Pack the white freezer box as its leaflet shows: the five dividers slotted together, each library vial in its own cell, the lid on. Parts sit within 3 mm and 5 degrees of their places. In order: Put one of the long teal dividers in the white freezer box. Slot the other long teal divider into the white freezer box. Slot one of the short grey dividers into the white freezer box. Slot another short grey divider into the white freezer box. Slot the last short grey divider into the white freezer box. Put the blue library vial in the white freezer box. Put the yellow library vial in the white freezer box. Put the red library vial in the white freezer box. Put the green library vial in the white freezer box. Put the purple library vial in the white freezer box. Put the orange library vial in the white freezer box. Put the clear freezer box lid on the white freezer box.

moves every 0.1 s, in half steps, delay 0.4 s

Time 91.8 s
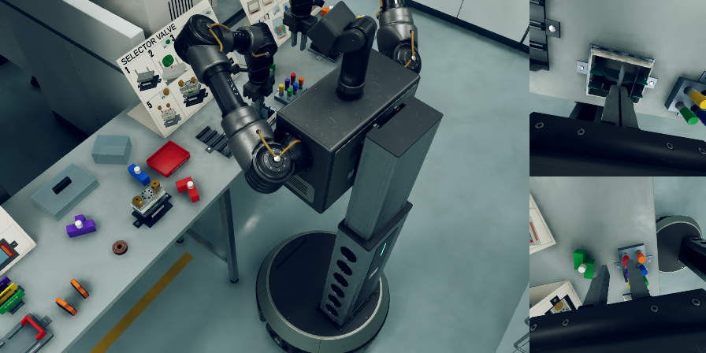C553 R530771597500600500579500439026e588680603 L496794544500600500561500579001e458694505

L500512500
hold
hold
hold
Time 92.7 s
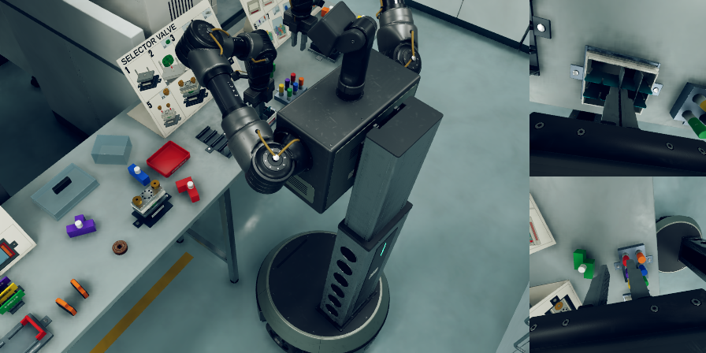C553 R530771597500600500579500439026e588680603 L496800544500600500561500579001e458698507

hold
L499496498
L499480498
L498460497500502500500
L491452487500518500500
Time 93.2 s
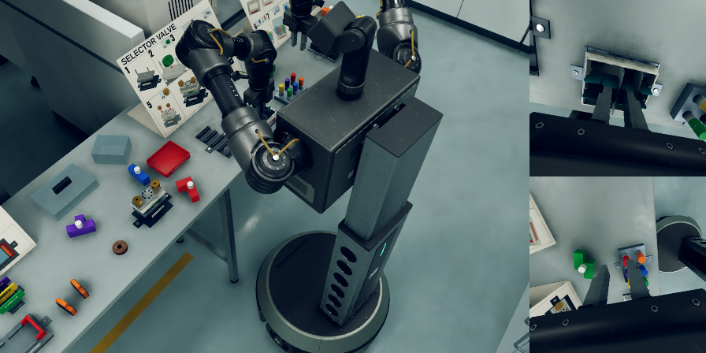C553 R530771597500600500579500439026e588680603 L496800544500600500561500579018e458698507

L482458471500538500500e483452468
L469476453500560500500
L460490443500576500500
L457498440500582500500
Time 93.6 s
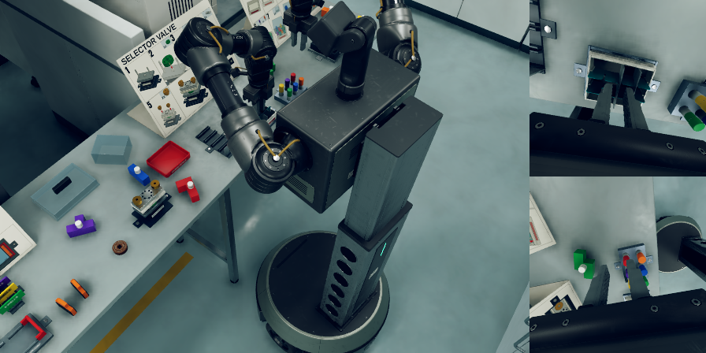C553 R530771597500600500579500439026e588680603 L495794543500600500564500577018e457693505

L458500437500584500500
L458500437500584500500e463478455
L458500437500584500500
L458500437498584501500
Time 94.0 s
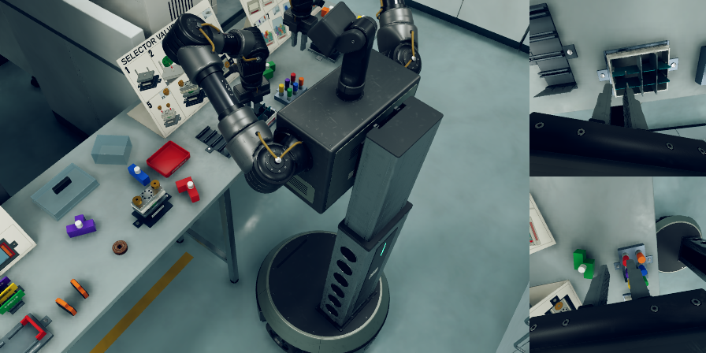C553 R530771597499600500579500439026e588680603 L489791534500600501590500544018e452688499

L459500438498582501500
L463504448500574500500
L471508459499560498500e475498468
L483520475498536501500e483510490
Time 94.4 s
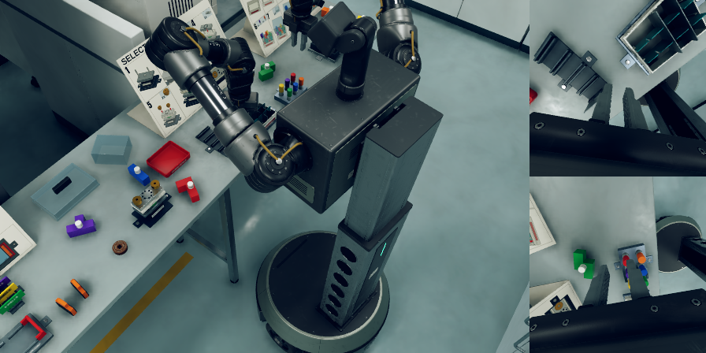C553 R530771597499600500579500439026e588680603 L479791519500600501598500478018e442683487

L492530489e490520507
L499524496500502500500
hold
L500500500
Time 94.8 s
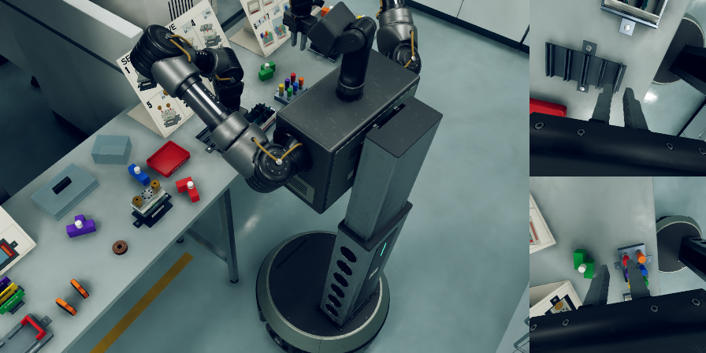C553 R530771597500600500579500439026e588680603 L473792511500600500581500441018e437682481

hold
hold
L500512500
L498522501
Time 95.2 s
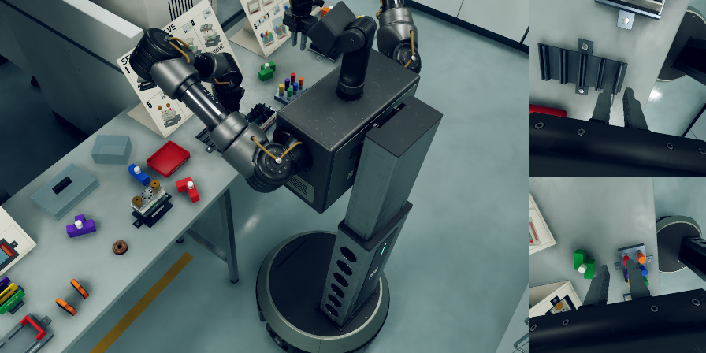C553 R530771597500600500579500439026e588680603 L473796510500600500579500439018e436686482

L500526500
L500522500
L500514500
hold
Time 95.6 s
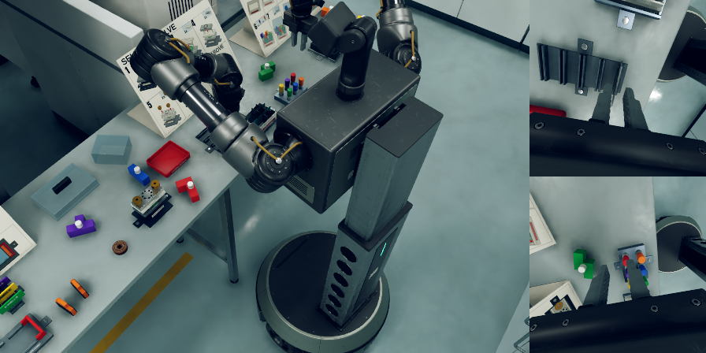C553 R530771597500600500579500439026e588680603 L473798510500600500579500439018e435688483

hold
L500500500500500500482
hold
hold
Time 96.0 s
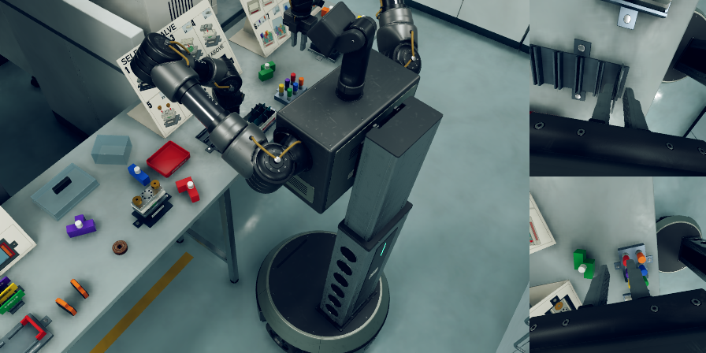C553 R530771597500600500579500439026e588680603 L473801510500600500579500439018e435690484

hold
hold
hold
L500478500
L500452500
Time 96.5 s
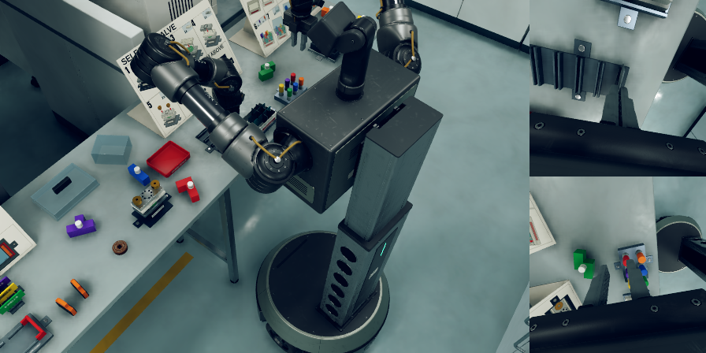C553 R530771597500600500579500439026e588680603 L473801510500600500579500439001e435690484

L503426505e516434471
L509418509500494500500
L517440525500464500500
L527472538500432500500
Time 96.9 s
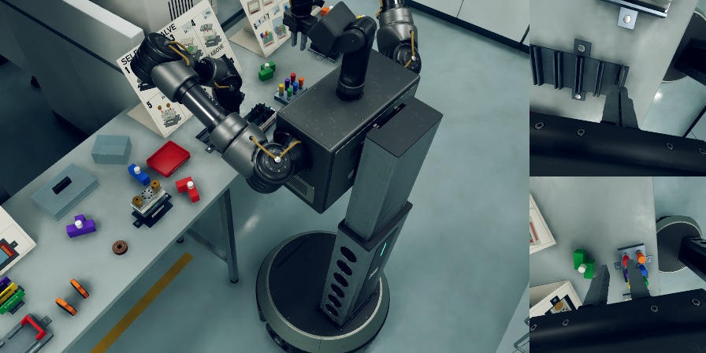C553 R530771597500600500579500439026e588680603 L472798511500600500579500439001e435687482

L532494549497416500500
L535500553499414498500e537508545
L538502557500412500500
L539500556500412500500
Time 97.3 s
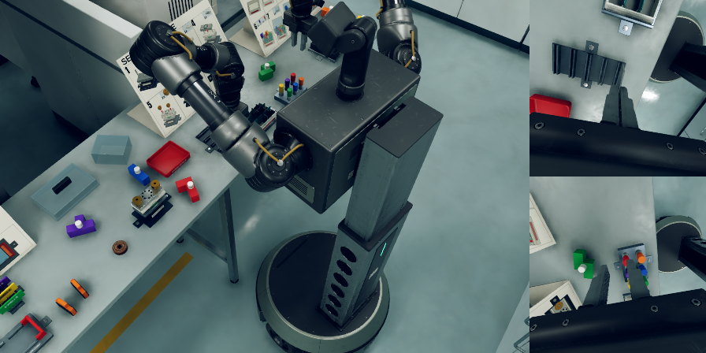C553 R530771597499600500579500439026e588680603 L475785514500600501588500453001e440677480

L538500554500412500500
L535500553500412500500
L533502550501416502500e533516536
L530502543501422502500e529514531
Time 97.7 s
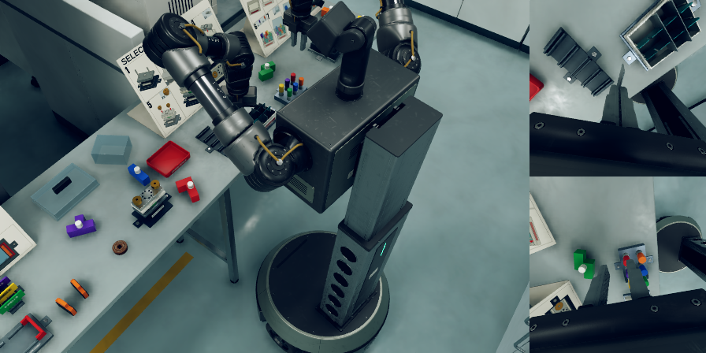C553 R530771597500600500579500439026e588680603 L482785525500600500599500513001e447680490

L524512530500448500500e520518525
L513520518502476499500
L504518509
hold
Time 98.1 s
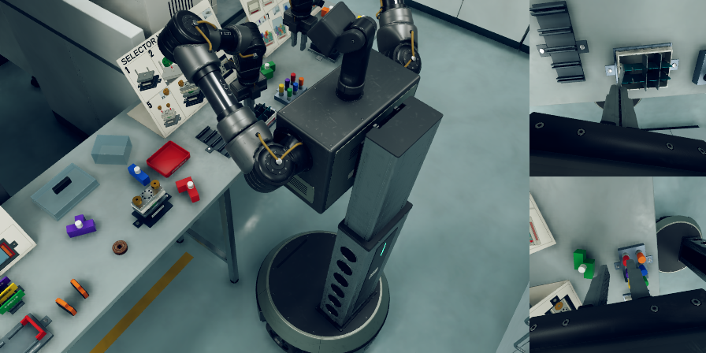C553 R530771597500600500579500439026e588680603 L489785536500600500574500568001e454684497

hold
L502500499
hold
hold
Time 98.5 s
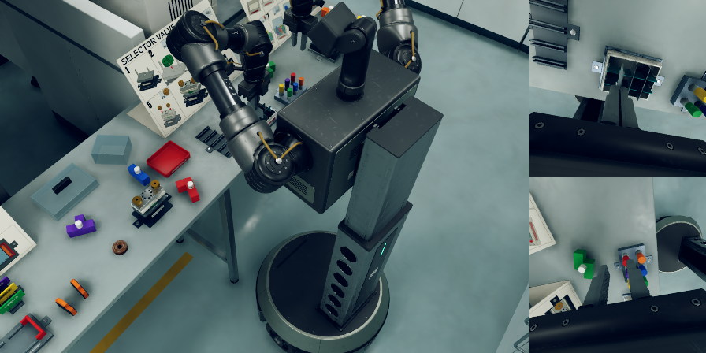C553 R530771597500600500579500439026e588680603 L492788539500600500561500579001e455687500

L500508500
L500518500501498502500
L500524500
L500526500
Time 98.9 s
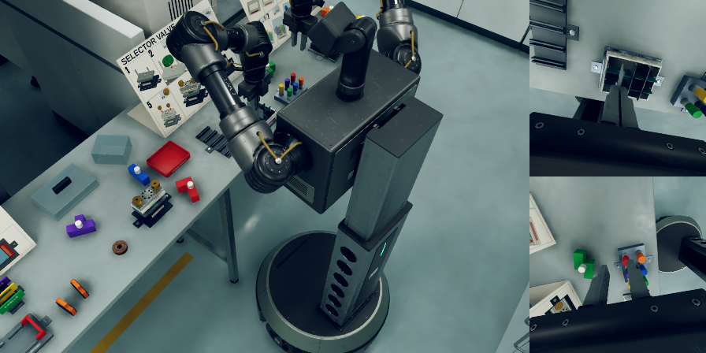C553 R530771597499600500579500439026e588680603 L492788539500600500561500579001e455687500

L500528500
L499528498
L499526498
L500526500
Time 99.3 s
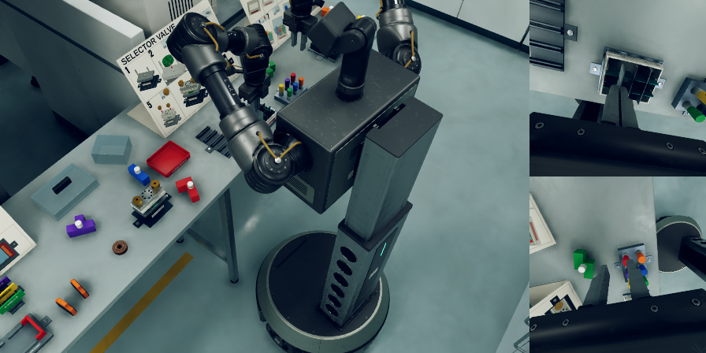C553 R530771597500600500579500439026e588680603 L492792539499600501560500580001e455690502

L501522502
L502516499
L500508500
hold
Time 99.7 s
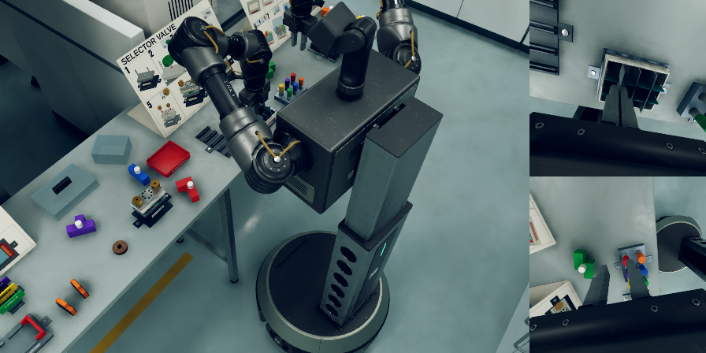C553 R530771597500600500579500439026e588680603 L492797539499600501560500580001e455694503

hold
hold
hold
L499500498500500500517
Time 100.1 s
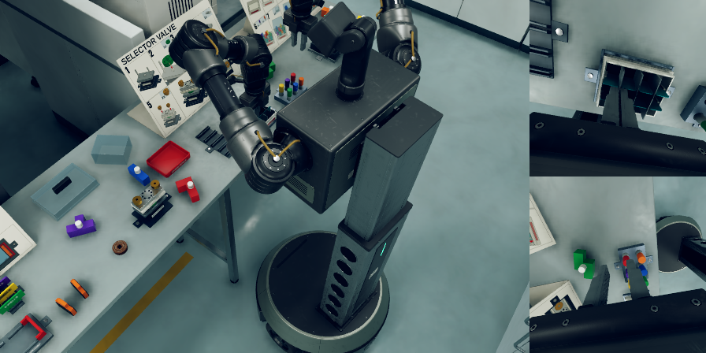C553 R530771597500600500579500439026e588680603 L492800539499600501560500580001e454696504

hold
hold
hold
R500504493 L502488499
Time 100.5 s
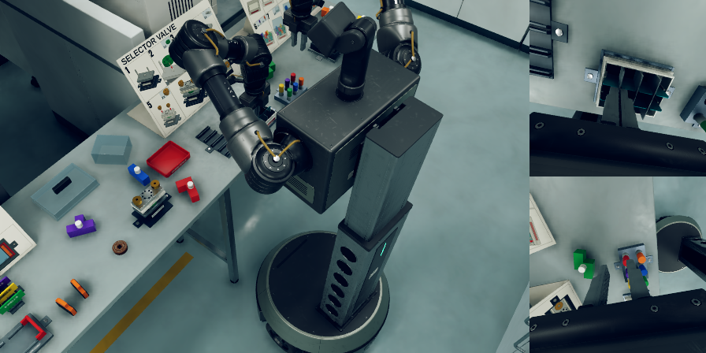C553 R530771597500600500579500439026e588680603 L492800539499600501560500580001e454696504

R498510480 L502468499
R494522457 L494448492500500500540
R493534434 L482434474500498500540e482444461
R491542421 L463440450500494500540e465446447
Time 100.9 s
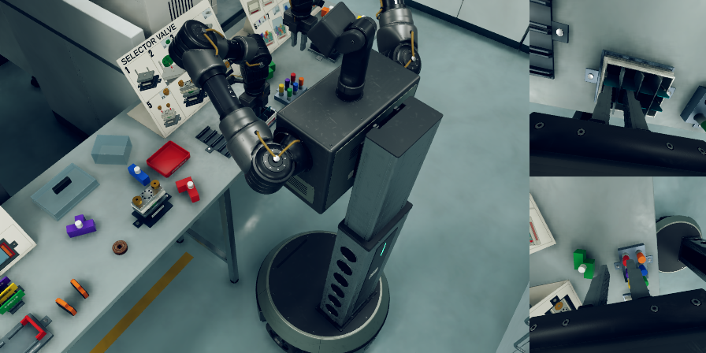C553 R530771597500600500579500439026e588680603 L492800539500600501560500580018e454696504

R490544419 L447466428499488498540e445466436
R490544434 L437492415499486498533e432486431
R493546456 L432500411499486498500e431492426
R498544477 L432500411498486501500
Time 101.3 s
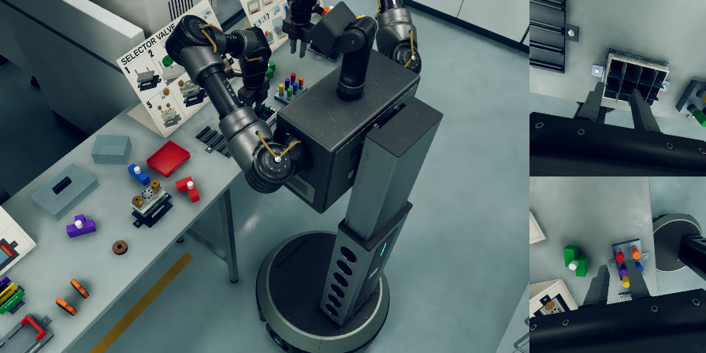C553 R529777587500600500579500439026e582682603 L490789536499600501560500580054e451686496

R500540490 L433500412498486501500
R500528497 L431500416498486501500
R499514498500500500500 L423500422499486498500
R499502498 L414500433499486498500e449504399
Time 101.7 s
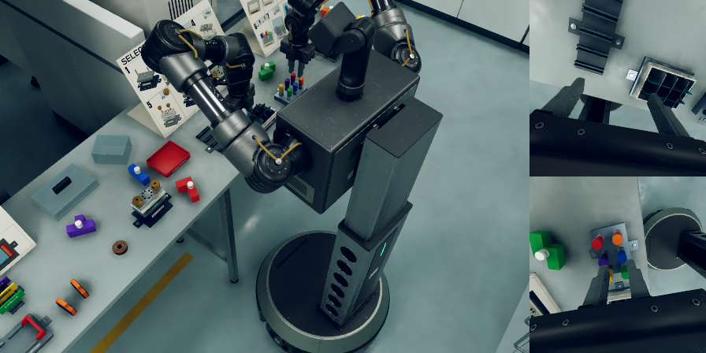C553 R527785576500600500579500439026e574685603 L478787521500600501553499585094e440683485

L404500443498486501500
L399498461498486501500
L393500477498484501500
L391500494500484500500e471530435
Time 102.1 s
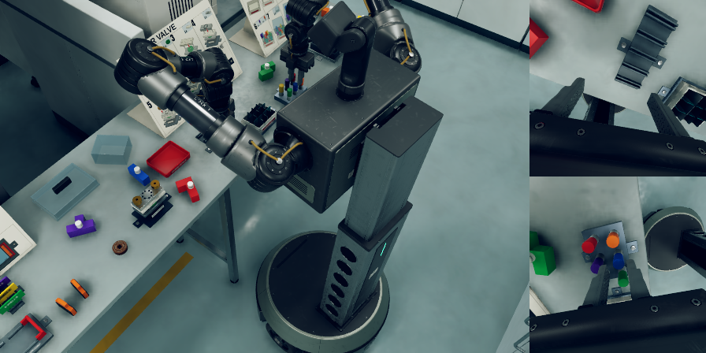C553 R527791575500600500579500439026e571690605 L462787502500600501543499590094e424684461

L389500505500486500500e476534456
L388500515498486501500e485526479
L390500521500486503500e493514497
L392500524500486503500e497512510
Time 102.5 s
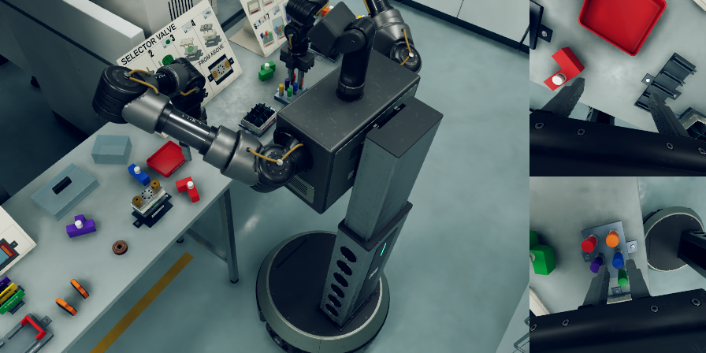C553 R527791574500600500579500439026e571690605 L441787495500600500533500594094e417688444

L391500526501486502500
L391500526501486502500e495526523
L391500523501488502500e497528534
L392500524500488503500
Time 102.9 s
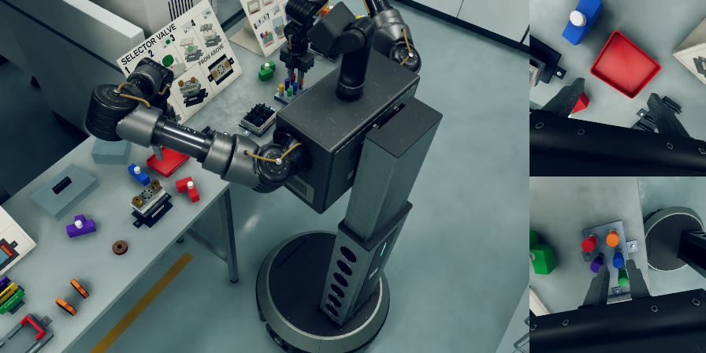C553 R527791574500600500579500439026e571690605 L418787498501600500523500597094e415692442

L391500526500486503500
L401502526500488503500
L416510523501490502500
L441520517501492502500
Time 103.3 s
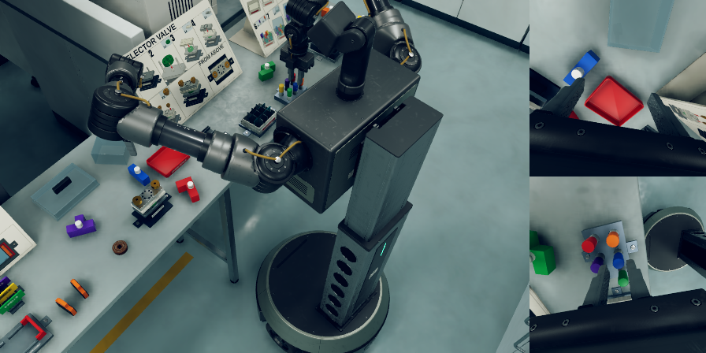C553 R527791574500600500579500439026e571690605 L398787501501600500515500599094e414696446

L468532510
L489532505e498532514
hold
L501504502
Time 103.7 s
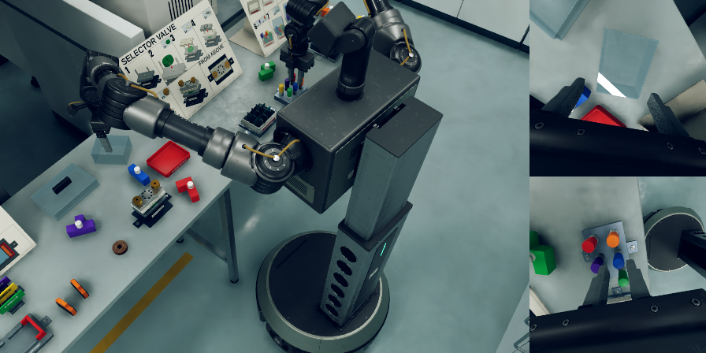C553 R527791575500600500579500439026e571690605 L376788506501600500506500600094e417704461

hold
hold
hold
hold
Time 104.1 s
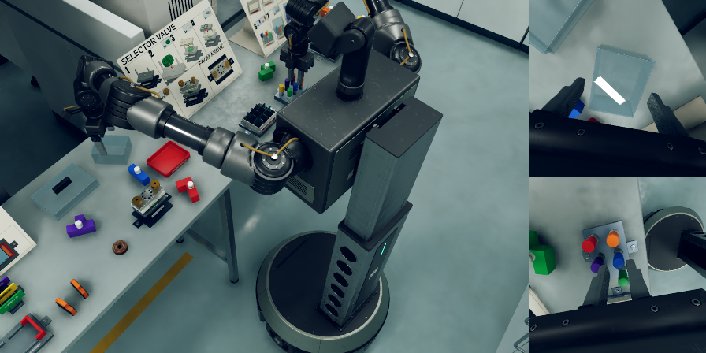C553 R527791575500600500579500439026e571690605 L374793507500600500504500600094e416708463

R503512500
R504526499
R503530500e488518504
R501526502
R500516500
